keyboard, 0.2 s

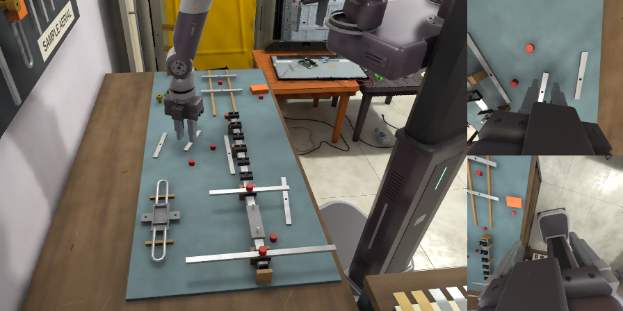R 246 407 1188, 0 100 0, 85 0 53, 94. L -123 612 850, 1 100 -1, -95 2 33, 28. Base. Camera 667, 1 63 78, 100 -2 0

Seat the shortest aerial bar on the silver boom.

-
